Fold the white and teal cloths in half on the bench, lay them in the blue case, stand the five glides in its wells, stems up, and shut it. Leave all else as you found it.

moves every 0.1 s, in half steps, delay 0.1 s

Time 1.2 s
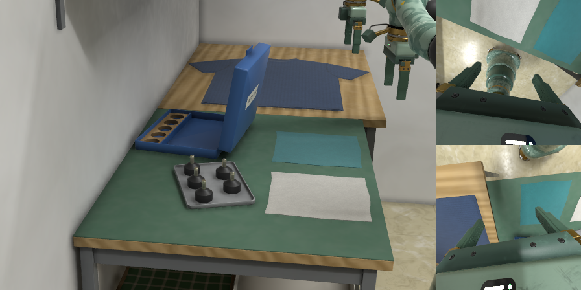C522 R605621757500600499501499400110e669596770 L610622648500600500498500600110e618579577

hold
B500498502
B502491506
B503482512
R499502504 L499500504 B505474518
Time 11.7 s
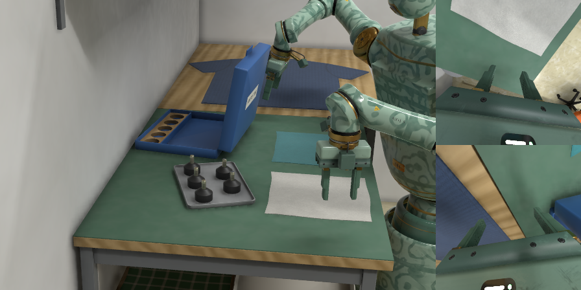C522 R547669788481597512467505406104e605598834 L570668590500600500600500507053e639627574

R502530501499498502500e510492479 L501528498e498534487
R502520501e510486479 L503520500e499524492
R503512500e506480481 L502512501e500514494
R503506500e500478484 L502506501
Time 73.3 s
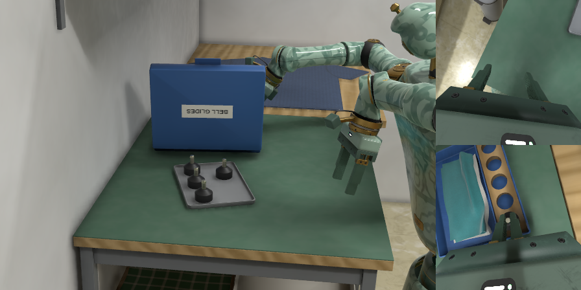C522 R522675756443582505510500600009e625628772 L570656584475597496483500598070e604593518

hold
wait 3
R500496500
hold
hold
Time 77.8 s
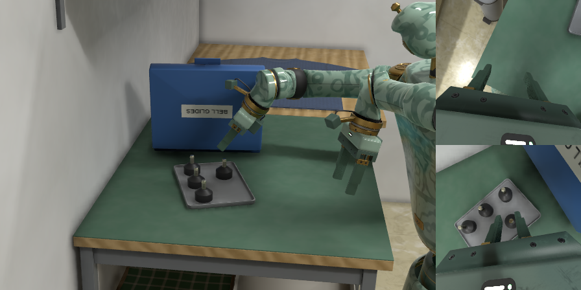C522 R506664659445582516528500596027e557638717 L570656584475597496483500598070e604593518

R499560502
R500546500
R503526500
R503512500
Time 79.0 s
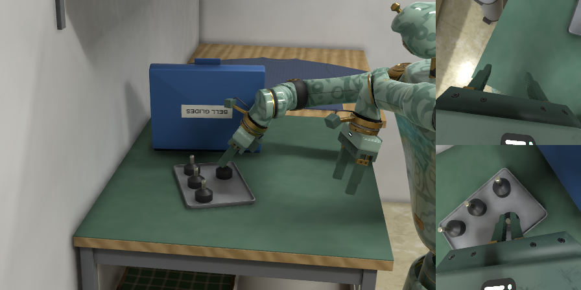C522 R505677659445582516528500596010e558646718 L570656584475597496483500598070e604593518

R502448501e494474498
R506424502
R519420506500502500500
R553442518500506500500
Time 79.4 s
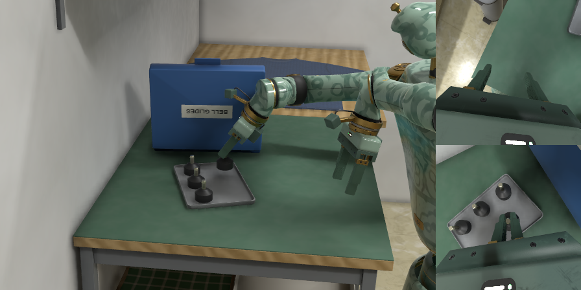C522 R506666659445582516527500596010e557638719 L570656584475597496483500598070e604593518

R585474533500510500500
R605494547500512500500
R608500552501514498500
R603500564500516497500
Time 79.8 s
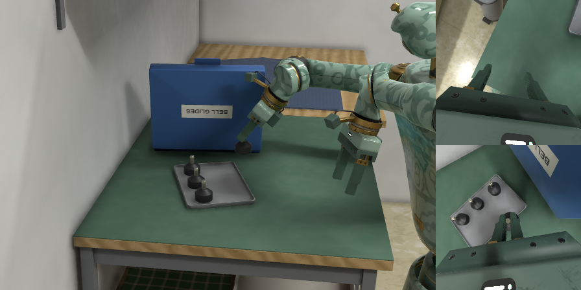C522 R520660665445581518532501595010e560629726 L570656584475597496483500598070e604593518

R593498576500516497500
R570498594501514496500e554482578
R544498609503510497500
R519500616
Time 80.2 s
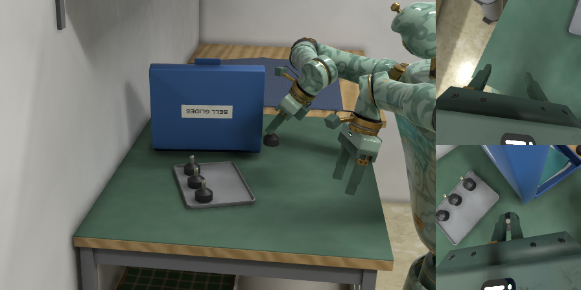C522 R540660683448582524542501591010e573622745 L570656584475597496483500598070e604593518

R504502619500500500500
R485504616500494500500
R471506612500488500500
R455508606500482500500
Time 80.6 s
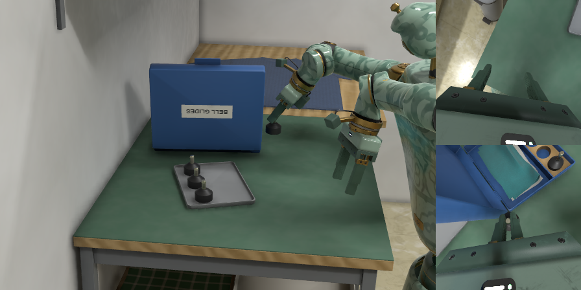C522 R540660704448582523541501591010e589629760 L570656584475597496483500599070e604593518

R443510601502478501500
R434510596502476501500
R431510591500476503500
R429510584500478503500
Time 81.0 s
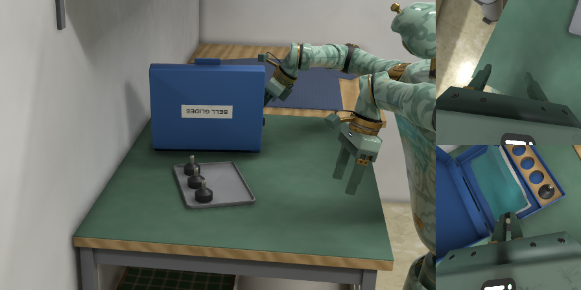C522 R528663725446583516528500596010e607631768 L570656584475597496483500598070e604593518

R431512578500478503500
R439512566500480503500
R450508552500486503500
R473504529499492502500
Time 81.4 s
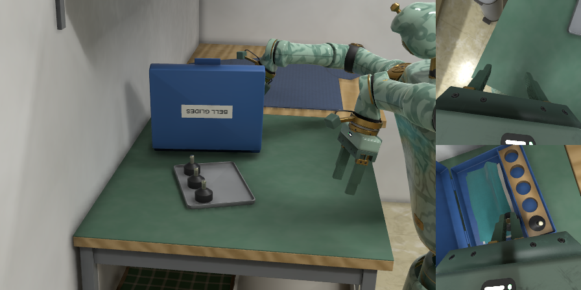C522 R513666742443582506511500599010e609632769 L570656584475597496483500598070e604593518

R489500509
hold
hold
hold
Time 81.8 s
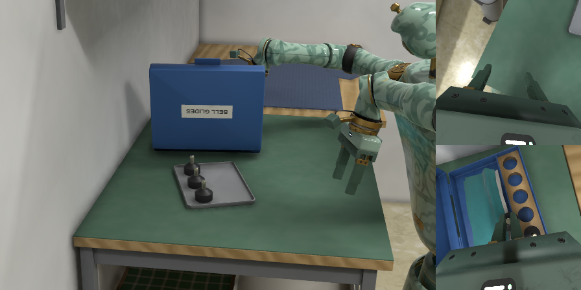C522 R510666745443582505509500600010e609632769 L570656584475597496483500598070e604593518

hold
hold
R501500498
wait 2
R501498498
hold
R500500513
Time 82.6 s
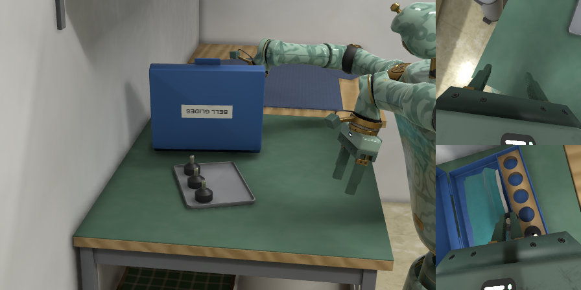C522 R510666744443582505509501600010e609632769 L570656584475597496483500598070e604593518

R497504534
R494508550
R494510550
R495516540
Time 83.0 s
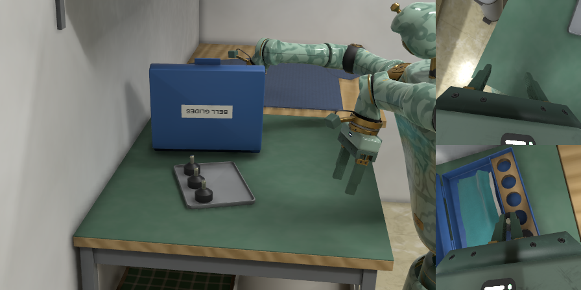C522 R509668752443582504509501600010e610632769 L570656584475597496483500598070e604593518

R498524524502500501500
R499528510
R502526501
R501518498
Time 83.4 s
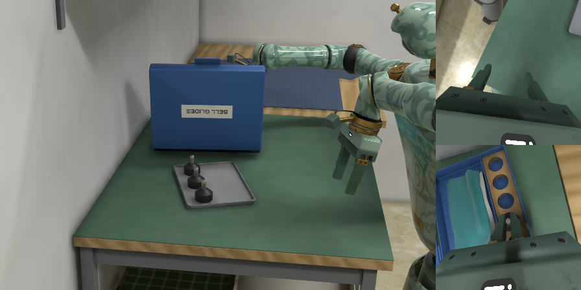C522 R508673756443582505509500600010e611632770 L570656584475597496483500598070e604593518

R503510500
hold
hold
R503508500
R503512500500500497517
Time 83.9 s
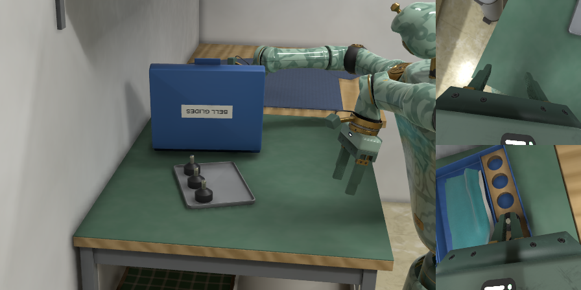C522 R508674756442581505509500600010e611632770 L570656584475597496483500598070e604593518

R503514500
R501508498
hold
R501492498
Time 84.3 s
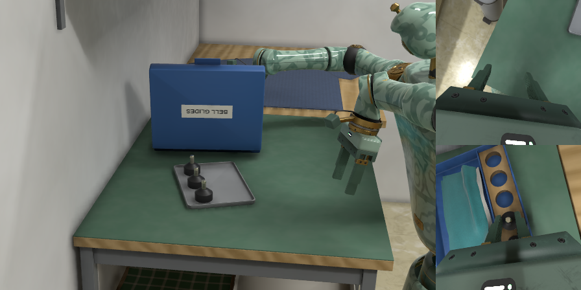C522 R508676756443582505509500600027e611633770 L570656584475597496483500598070e604593518

R501476498
R504456495
R517444480500502500500
R532444462500506500500
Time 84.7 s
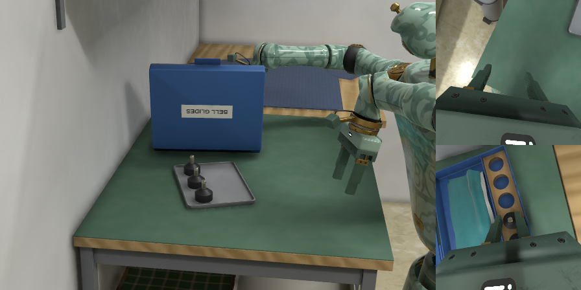C522 R509670755443582505509500600027e611632770 L570656584475597496483500598070e604593518

R552454439500510500500
R565466421500514500500
R569474409500514500500
R569476406500514500500
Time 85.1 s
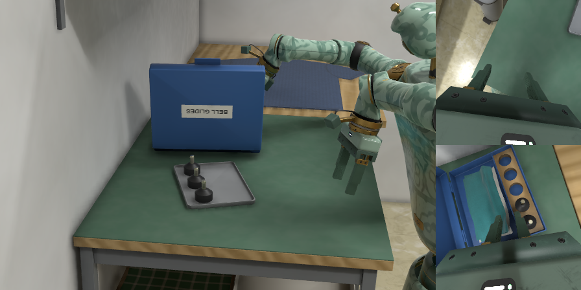C522 R520662742443582509517500599027e615630771 L570656584475597496483500598070e604593518

R566478404500514497500
R563480401500514497500
R557482396500512497500e429504479
R550486392498512499500e411494466
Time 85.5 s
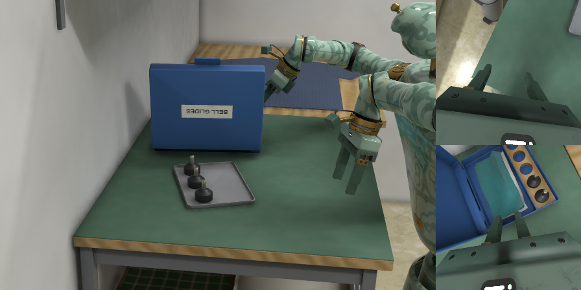C522 R533657722444582515526500597027e610630769 L570656584475597496483500598070e604593518

R537490389500512500500
R528496384501510498500
R515500381501508498500
R502502381500506500500
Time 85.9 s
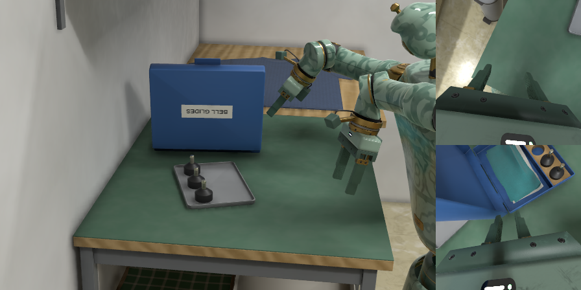C522 R540655699446582519533500594027e589628760 L570656584475597495483500598070e604593518

R488506382
R477510386
R460512390
R446514396498496499500
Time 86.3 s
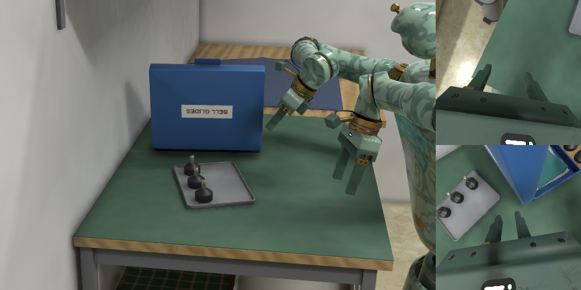C522 R537657675446582521536500593027e568620739 L570656584475597495483500598070e604593518

R435514403e450536408
R427514407497494500500e459546410
R422514410499494502500e469534413
R419512413499494502500e476532411
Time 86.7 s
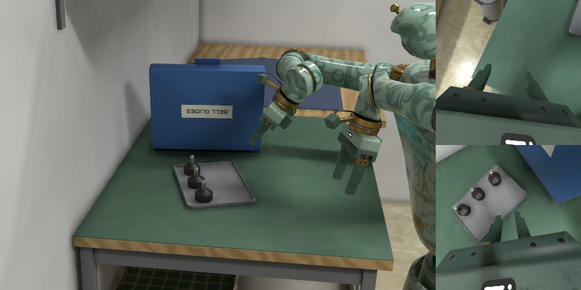C522 R523660655447582520533499594027e557624719 L570656584475597495483500598070e604593518

R419510416499494502500
R418512417499494502500
R418512420499494502500
R423510427
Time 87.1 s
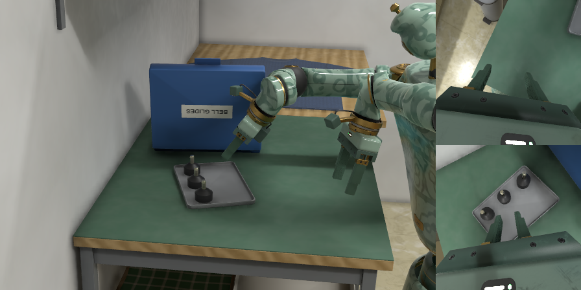C522 R505663635446582518530499595027e553633694 L570656584475597495483500598070e604593518

R433508437497496503500
R445506451497496503500e510516432
R468504473e507512461
R487502491
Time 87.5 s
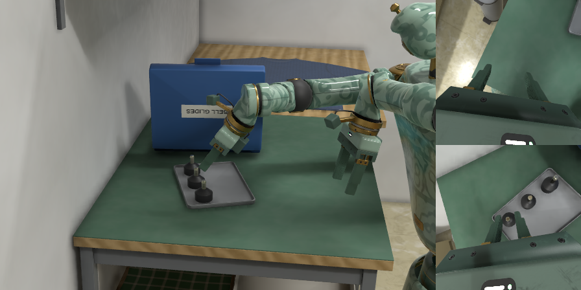C522 R494664624446582517529499596027e554635679 L570656584475597496483500598070e604593518

hold
hold
hold
hold
hold
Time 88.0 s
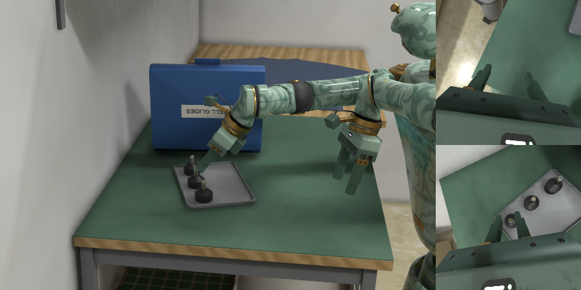C522 R493664624445582516528500596027e554636679 L570656584475597496483500598070e604593518

R500498503
hold
hold
hold
R503528500
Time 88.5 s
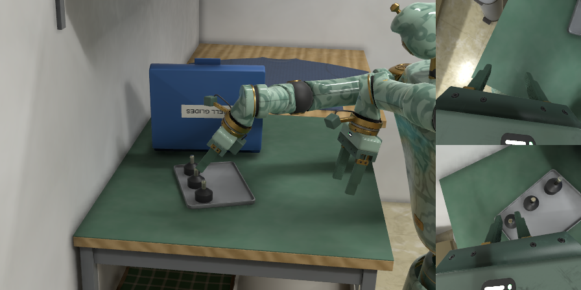C522 R493664624445582516528500596027e554636680 L570656584475597496483500598070e604593518

R503554500
R501560498
R501546498
R503526500
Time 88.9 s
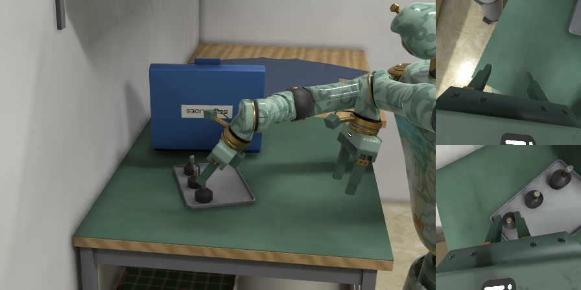C522 R493674624445582516528500596027e555641680 L570656584475597496483500598070e604593518

R502510501
hold
R500500500
R500500500500500500473
hold
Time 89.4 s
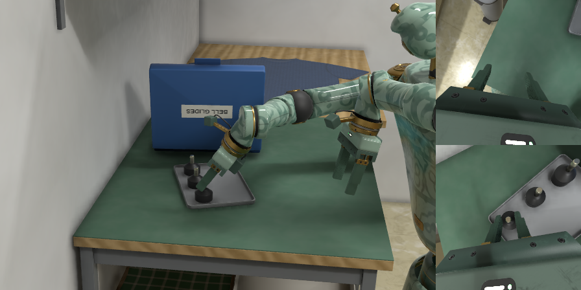C522 R493676624445582516528500596027e555643680 L570656584475597496483500598070e604593518

hold
hold
hold
hold
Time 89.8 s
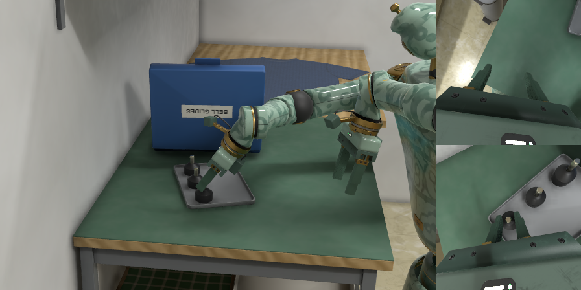C522 R493677624445582516528500596012e555643680 L570656584475597496483500598070e604593518

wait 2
R502494501
R502474501
R503448500
R506426502
